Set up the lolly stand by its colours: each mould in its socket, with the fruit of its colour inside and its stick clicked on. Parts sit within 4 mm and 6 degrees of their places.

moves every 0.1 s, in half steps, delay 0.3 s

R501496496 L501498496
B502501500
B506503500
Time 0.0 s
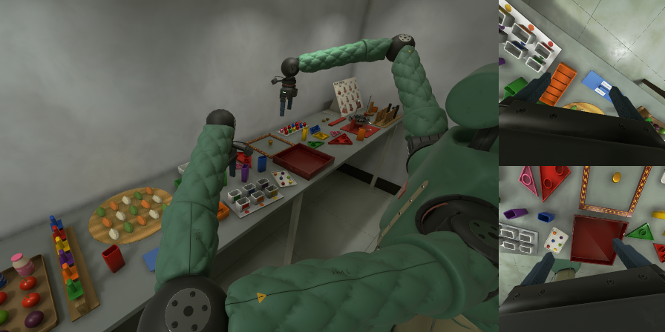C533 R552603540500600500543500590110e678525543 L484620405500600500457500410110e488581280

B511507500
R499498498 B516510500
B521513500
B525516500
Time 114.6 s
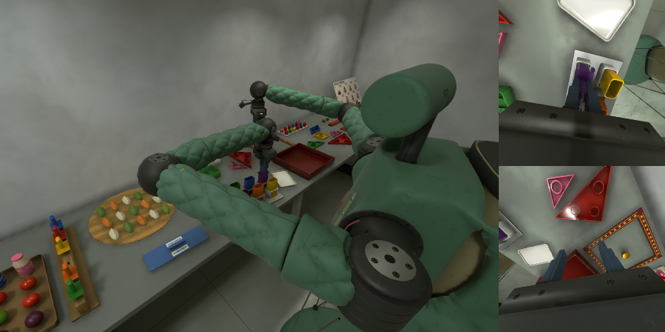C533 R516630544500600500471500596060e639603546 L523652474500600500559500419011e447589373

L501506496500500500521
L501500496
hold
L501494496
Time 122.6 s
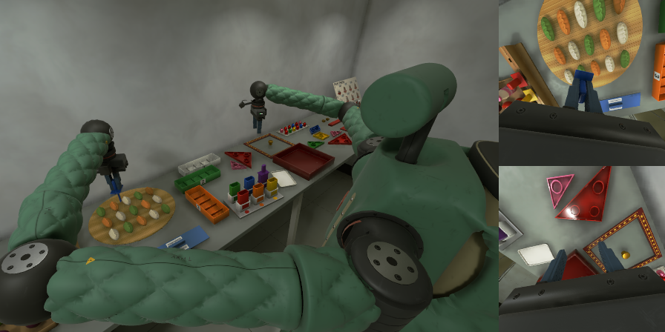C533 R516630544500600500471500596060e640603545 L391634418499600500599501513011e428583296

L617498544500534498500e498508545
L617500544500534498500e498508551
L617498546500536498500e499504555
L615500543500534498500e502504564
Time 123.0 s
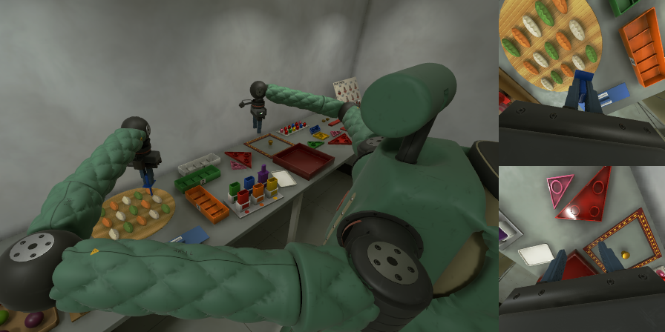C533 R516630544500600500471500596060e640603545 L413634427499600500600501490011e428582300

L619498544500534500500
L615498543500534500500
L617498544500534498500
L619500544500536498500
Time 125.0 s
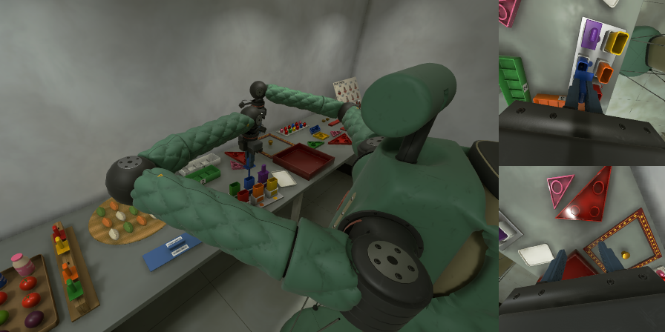C533 R516630544500600500471500596060e639603546 L506636462500600500559500419011e439581356

L500542498502500500500
L501528496
L501522496
L500518498
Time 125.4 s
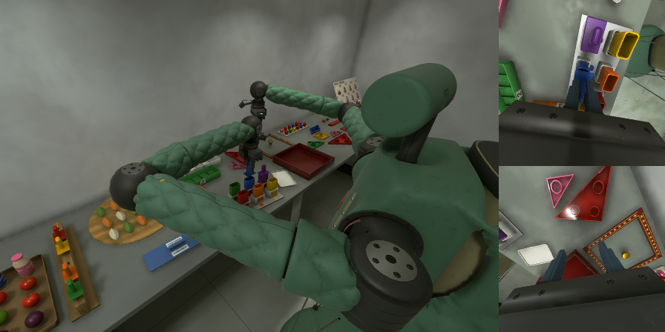C533 R516630544500600500471500596060e639603546 L507648463500600499559500419011e438588357

L500512498
hold
L500510498
hold
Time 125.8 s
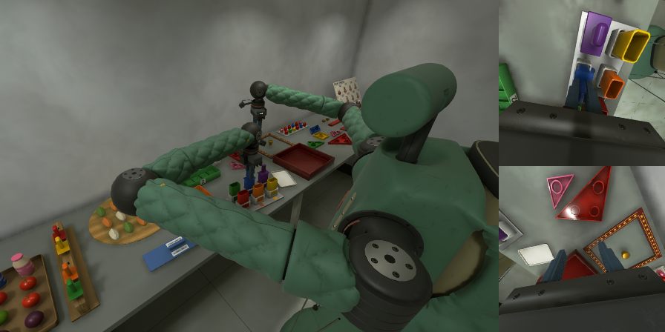C533 R516630544500600500471500596060e639603546 L507652463500600500559500419011e438590357

L500508498500500500521
L500504498
L501498496
L503496497
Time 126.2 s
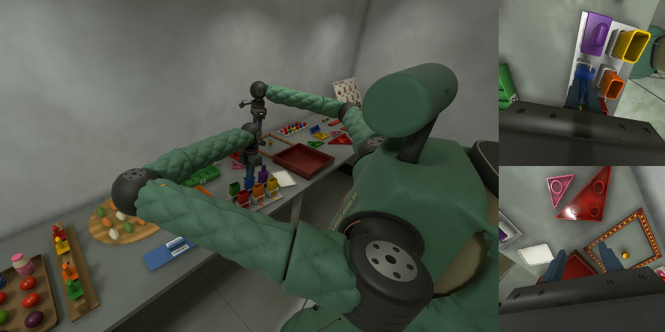C533 R516630544500600500471500596060e639603546 L507652463500600500559500419011e438590357

L501492496
L501470496
L496444493
L473434473500496500500
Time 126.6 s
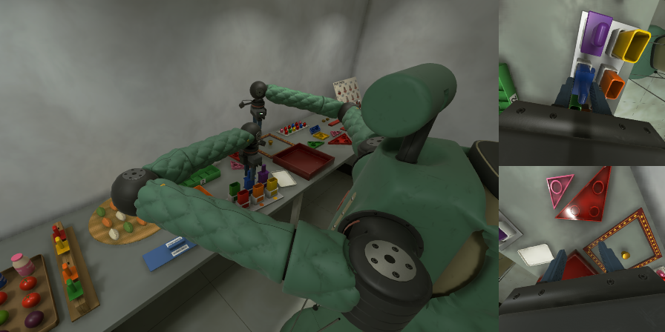C533 R516630544500600500471500596060e639603546 L506652463500600500559500419032e438590357

L448440451500490500500
L428462432500480500500
L414480419500472500500
L411496416500466500500e474504398
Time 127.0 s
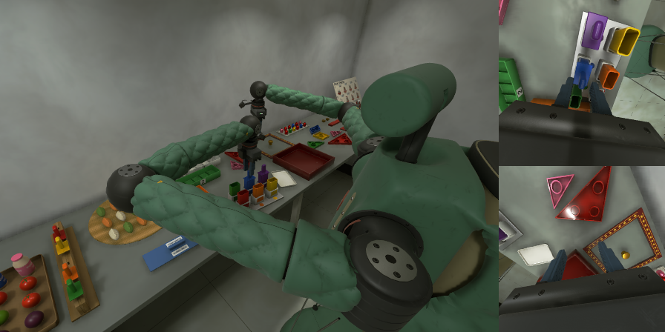C533 R516630544500600500471500596060e639603546 L502641459500600500561500420032e436584349

L412502418498464500500e480506401
L408504417498462500500e483508395
L411506416500462500500e489510397
L411504416500462500500e493512398
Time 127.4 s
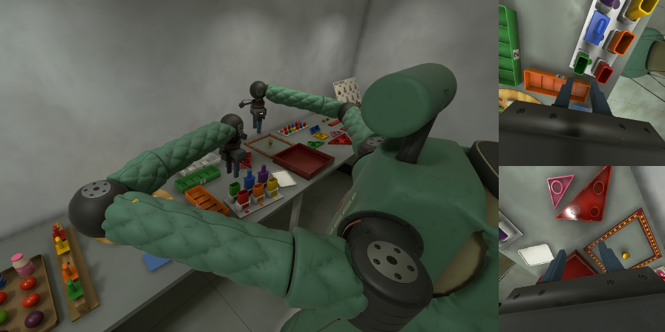C533 R516630544500600500471500596060e640602545 L484638443500600501576500435032e430583325

L409504415500462500500e498510401
L410504418500462500500
L410506418500462500500
L408504417498462500500
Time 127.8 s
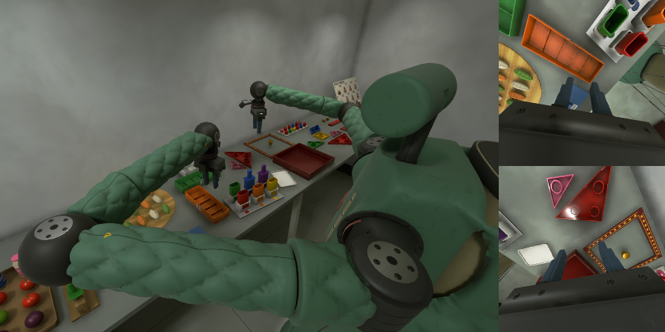C533 R516630544500600500471500596060e640602545 L463640425501600500592500460032e428584300

L411504416498462501500
L410504418500462502500e514508421
L410504418500462500500e516504430
L409504415500462500500
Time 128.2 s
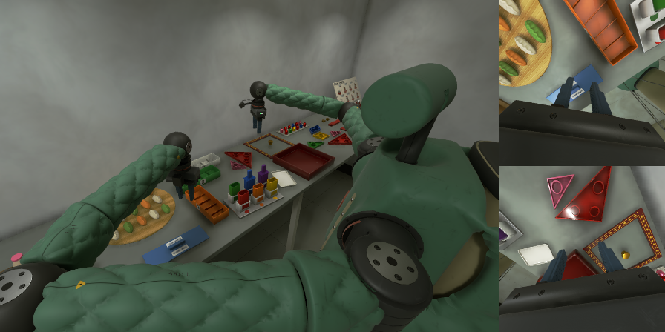C533 R516630544500600500471500596060e640603545 L443641408501600500599499488032e430586279

L409506415500462502500
L409506415500462502500
L410504418500462500500e518506449
L409504415500462500500
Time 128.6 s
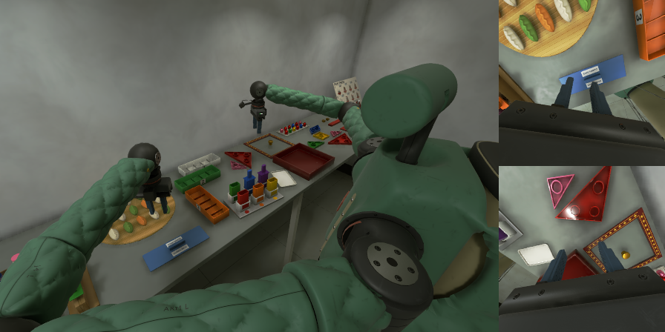C533 R516630544500600500471500596060e640603545 L426643392501600500599499513032e433587266

L412504418500464500500
L410506418500464500500
L410504418500464502500
L414504420500470502500e508500483
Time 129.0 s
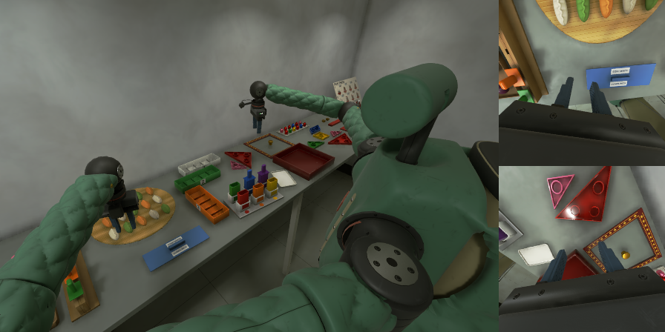C533 R516630544500600500471500596060e640603545 L405644374501600500591499541032e438588252

L418504421500478502500
L434502438500488502500
L455502457
L478498480
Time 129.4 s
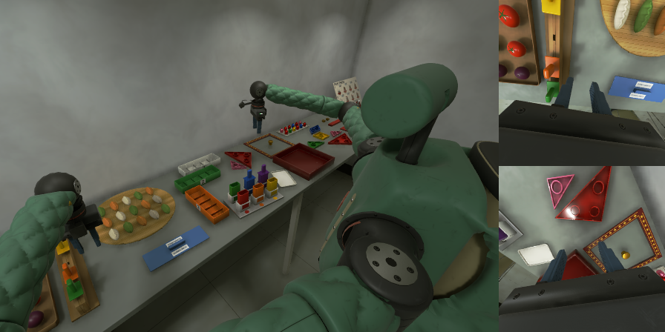C533 R516630544500600500471500596060e640602545 L383646355501600500577499564032e442589242

L496498493500500500500
hold
hold
hold
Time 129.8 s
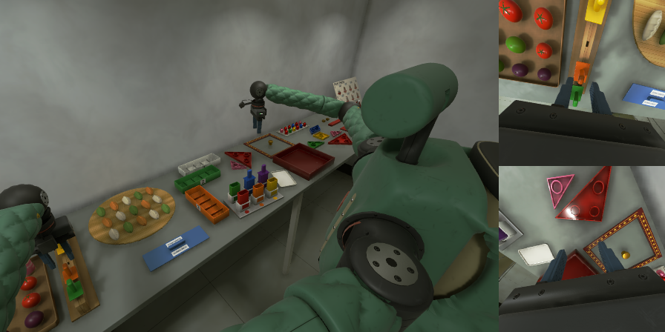C533 R516630544500600500471500596060e640603545 L375647348501600500574499567032e443590240

hold
L500518498
L500540498500498502500
L500552498
L502550499
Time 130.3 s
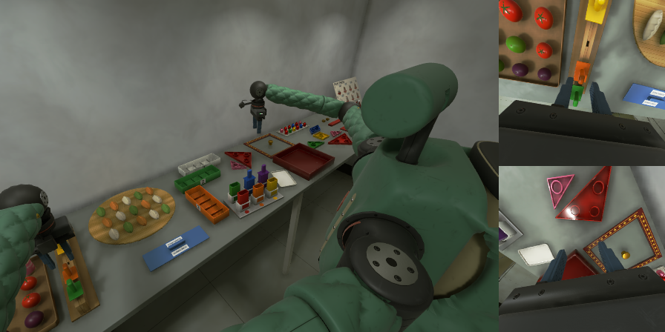C533 R516630544500600500471500596060e640603545 L375648348501600500574499567032e443591240

L500538498
L502526499
L502512499
hold
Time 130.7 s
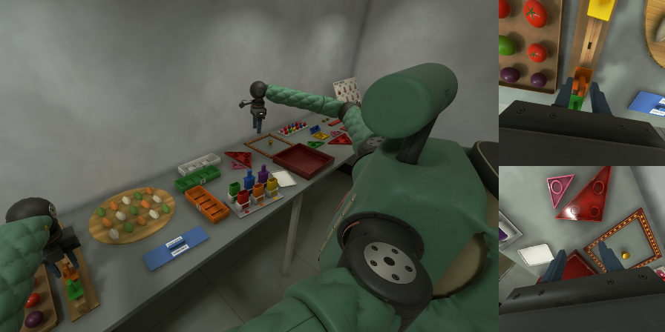C533 R516630544500600500471500596060e640603545 L375658348500600500574500568032e443594240

hold
L500498498500500500475
hold
hold
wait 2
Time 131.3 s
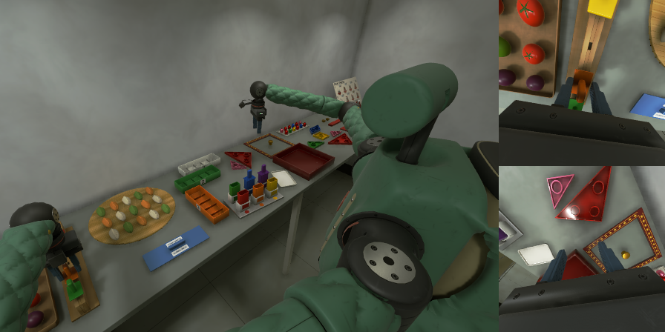C533 R516630544500600500471500596060e640603545 L375661348500600500574500568032e443595241

hold
L500494498500500500495
L502474499
L502446499e496480509
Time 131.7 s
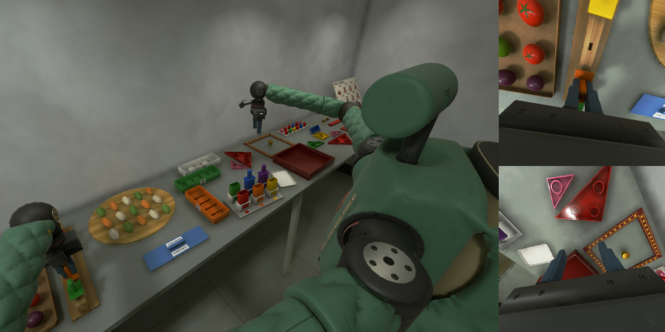C533 R516630544500600500471500596060e640603545 L375661348500600500574500568011e443595241

L504412499500502500500e495466511
L508390502500504500500
L522398511500508500500
L537422525500512500500
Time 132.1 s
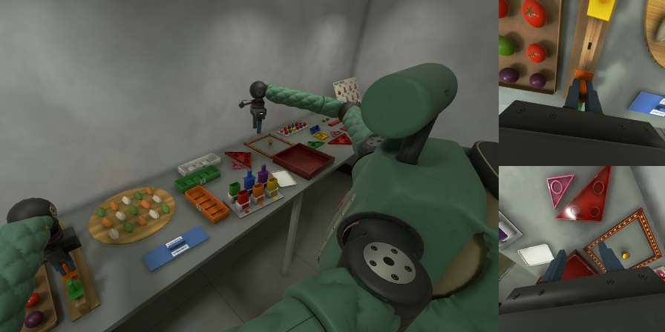C533 R516630544500600500471500596060e640603545 L375653348500600500574500568011e443591240

L560458543500520500500
L581486558500528500500
L594500565500534498500e485494531
L601502571500536498500
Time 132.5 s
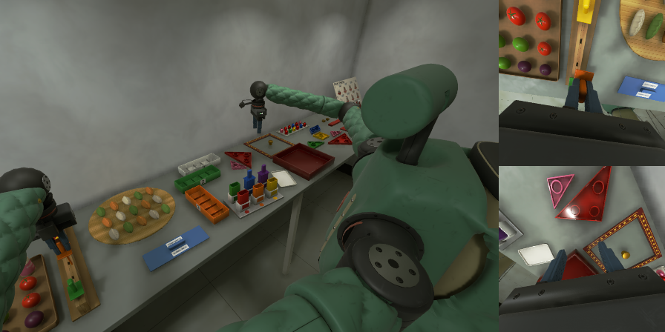C533 R516630544500600500471500596060e640603545 L381634352499600500579501562011e443586242

L601500571500536500500
L601500571500538500500
L602500573500538498500
L604500573500538498500e475494564
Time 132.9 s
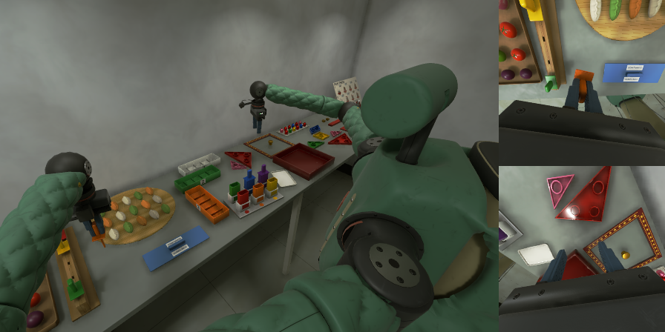C533 R516630544500600500471500596060e640603545 L402634367499600500592501540011e440584247

L603500571500538498500
L601498571500536498500
L601498571500536498500
L603500571502538500500
